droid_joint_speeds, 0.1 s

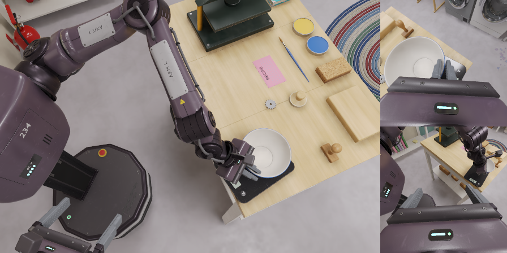R joints 102 64 -58 121 -66 46 -100, 379 -74 347, -1 79 -62, 99 8 9, 110. L joints -63 146 54 93 -47 -17 -45, 685 183 114, 69 3 -72, -14 -97 -18, 10. Torso joints 673. Camera 604 -41 935, -17 33 -93, 93 37 -4

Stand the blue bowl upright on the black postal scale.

[-0.01, 0.02, 0.00, 0.01, 0.01, 0.00, -0.01, 0.00, -0.15, 0.00, 0.07, -0.04, 0.02, -0.10, -0.05, 1.00, 0.005]
